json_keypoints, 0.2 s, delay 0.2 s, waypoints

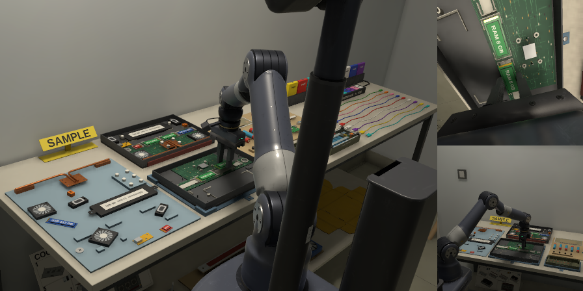R 525 -330 49, 0 0 -100, 100 1 0, 29. Base. Camera -409 768 809, 59 -67 -44, -71 -70 10
{"arm": {"points": [525.4, -329.7, 169.3, 501.1, -330.1, 49.3, 549.8, -329.6, 49.3]}, "base": [0.0, 0.0, 0.000]}

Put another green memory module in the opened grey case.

{"arm": {"points": [526.2, -327.7, 165.3, 506.5, -328.5, 45.2, 547.1, -328.4, 45.4]}}
